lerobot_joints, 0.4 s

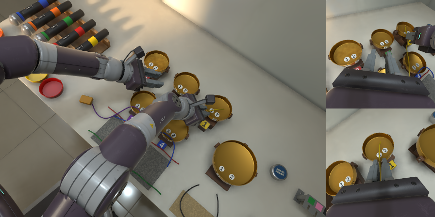R joints -12 75 -15 65 -62 29 -95, 747 -144 92, 65 -30 -70, -41 -91 0, 13. L joints -6 42 27 68 116 24 45, 694 45 130, 71 -43 -56, -53 -85 -2, 30. Torso joints 668. Camera 401 -199 749, 34 22 -91, 71 -69 10
{"right_j1.pos": -11.7, "right_j2.pos": 75.5, "right_j3.pos": -14.6, "right_j4.pos": 64.6, "right_j5.pos": -61.5, "right_j6.pos": 28.8, "right_j7.pos": -94.7, "right_grip.pos": 14, "left_j1.pos": -5.7, "left_j2.pos": 42.1, "left_j3.pos": 27.2, "left_j4.pos": 68.1, "left_j5.pos": 116.5, "left_j6.pos": 23.6, "left_j7.pos": 45.2, "left_grip.pos": 32, "t1.pos": 668.4}

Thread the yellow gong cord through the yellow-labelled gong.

{"right_j1.pos": -8.4, "right_j2.pos": 71.6, "right_j3.pos": -14.6, "right_j4.pos": 65.2, "right_j5.pos": -42.1, "right_j6.pos": 24.1, "right_j7.pos": -113.5, "right_grip.pos": 14, "left_j1.pos": -6.3, "left_j2.pos": 42.2, "left_j3.pos": 27.2, "left_j4.pos": 68.2, "left_j5.pos": 117.5, "left_j6.pos": 22.3, "left_j7.pos": 46.3, "left_grip.pos": 32, "t1.pos": 668.3}
